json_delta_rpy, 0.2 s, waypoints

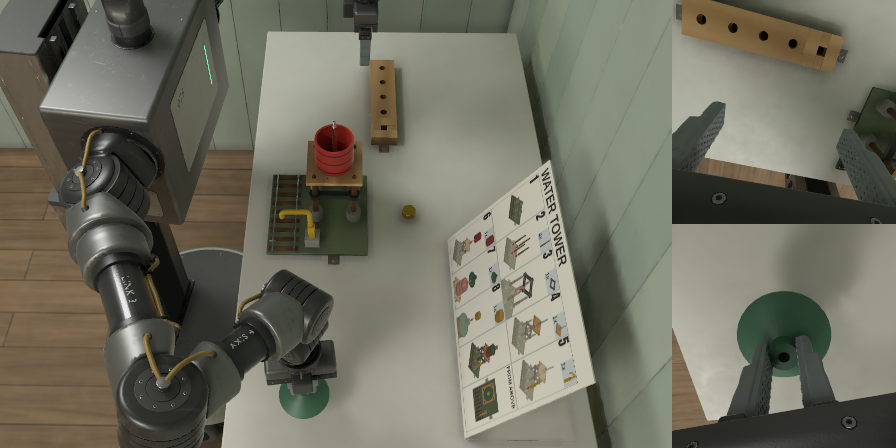R 377 -390 859, 0 0 -100, 97 26 0, 21. L 389 329 992, 0 0 -100, 14 -99 0, 95. Base. Camera 504 -835 1989, -9 57 -82, 99 14 0

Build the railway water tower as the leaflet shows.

{"right": {"position": {"x": -4.4, "y": 140.2, "z": 98.6}, "rotation": {"roll": 0.0, "pitch": 0.2, "yaw": 0.2}, "grip": 0.00}, "left": {"position": {"x": 0.4, "y": -0.7, "z": 0.0}, "rotation": {"roll": 0.1, "pitch": 0.2, "yaw": -0.2}}, "base": {"forward": -0.1, "left": 0.0, "turn_left": 0.0}}
